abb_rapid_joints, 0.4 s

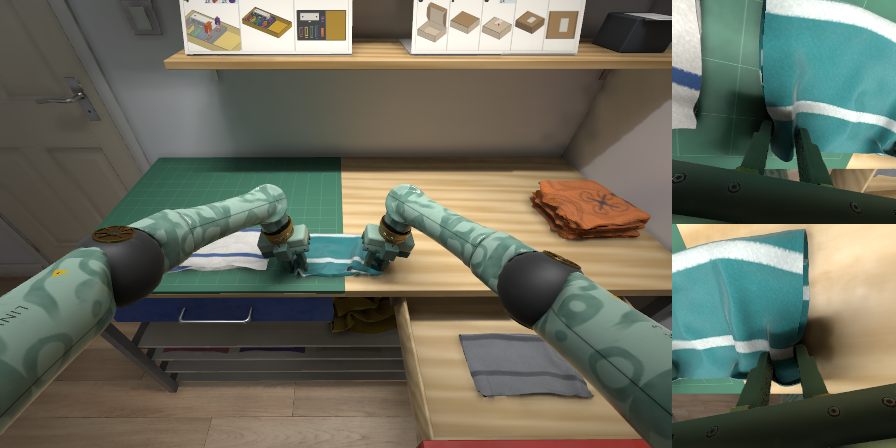R joints 71 6 -70 34 99 -85 48, 609 -96 797, 0 24 -97, -1 -97 -24, 27. L joints 79 8 -100 36 123 -74 45, 607 98 797, 0 -23 -97, 0 -97 23, 28. Torso joints 328. Base. Head 0 43. Camera 151 0 1370, 73 0 -68, 0 -100 0
T_ROB_R: MoveAbsJ [70.7,6.1,-69.9,34.1,99.2,-84.7,47.8], vmax, fine, tool0;
T_ROB_R: g_MoveTo 27.5;
T_ROB_L: MoveAbsJ [79.3,7.5,-100.0,35.8,122.8,-73.5,45.0], vmax, fine, tool0;
T_ROB_L: g_MoveTo 27.8;
Set_torso [328.4];
Set_base [0.0,0.0,0.0];
Set_head [0.1,43.0];

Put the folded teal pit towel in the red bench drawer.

T_ROB_R: MoveAbsJ [70.3,6.5,-69.8,35.0,98.9,-83.9,47.6], vmax, fine, tool0;
T_ROB_R: g_MoveTo 19.8;
T_ROB_L: MoveAbsJ [78.8,7.3,-99.4,35.0,123.2,-73.3,44.1], vmax, fine, tool0;
T_ROB_L: g_MoveTo 20.2;
Set_base [0.0,0.2,0.0];
